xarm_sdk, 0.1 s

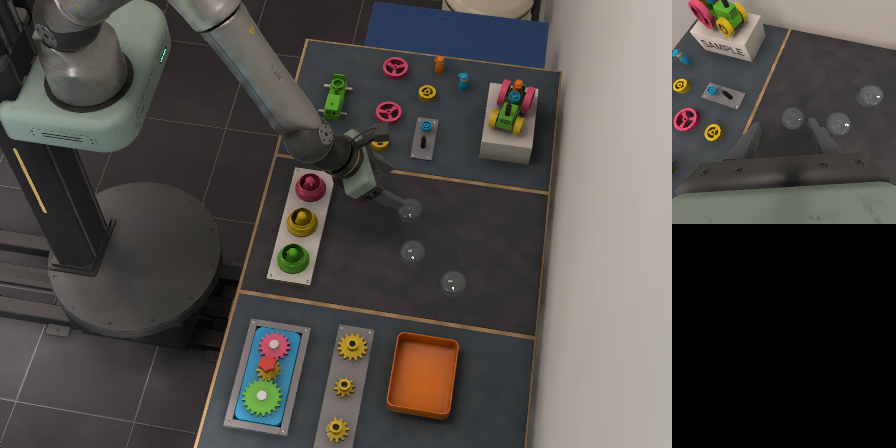R 630 -134 74, 57 25 -79, 40 -92 0, 66. Base. Camera 758 -1122 1514, -12 52 -84, 98 19 -2
arm.set_servo_cartesian([630.1, -134.2, 74.4, -179.8, -38.2, 23.3])
arm.set_gripper_position(511)
base.move(0.0, 0.0, 0.0)

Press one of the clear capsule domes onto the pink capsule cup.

arm.set_servo_cartesian([657.5, -135.7, 69.2, -180.0, -37.9, 22.0])
